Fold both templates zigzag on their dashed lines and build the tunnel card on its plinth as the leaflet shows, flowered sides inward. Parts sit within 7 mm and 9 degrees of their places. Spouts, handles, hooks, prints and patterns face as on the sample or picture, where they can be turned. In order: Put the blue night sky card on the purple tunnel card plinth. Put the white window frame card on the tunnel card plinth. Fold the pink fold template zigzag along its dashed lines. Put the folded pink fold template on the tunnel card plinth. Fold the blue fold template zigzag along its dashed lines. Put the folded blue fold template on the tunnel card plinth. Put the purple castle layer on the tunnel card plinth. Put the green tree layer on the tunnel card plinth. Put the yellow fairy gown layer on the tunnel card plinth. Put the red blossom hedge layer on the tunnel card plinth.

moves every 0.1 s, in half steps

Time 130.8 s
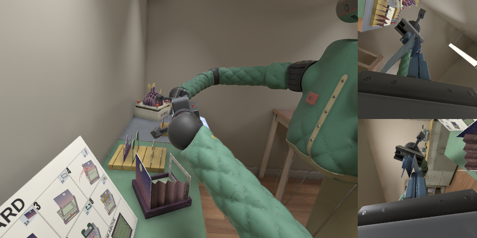C520 R506554429504500400471596499000e565540593 L507547417496500600472404498000e585578266

hold
hold
R502496500497500506500 L502492500499500494500
R502496500496502516500 L500484500500500484500
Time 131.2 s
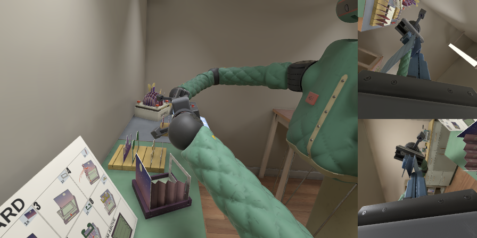C520 R507554429504500400470595499000e565541593 L507547416496500600470405499000e585578265

R502498500497502530500 L500472500501500470500
R502498500498500540500 L502460498502500460500
R502496500497500548500 L504456498503500454500
R504498500497500552500 L504456498501500450500e479448490
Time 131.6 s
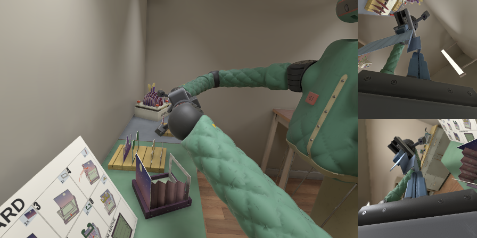C520 R506554428504500400446584497000e566545593 L507540416496500600445416498000e582570263

R504498500497500552500 L502460500501500448500e479448490
R502496500497500546500 L502464500503500452500e483456492
R502498500499502534500 L502474500502500464500e488472495
R502496500498500524500 L502482498500500478514
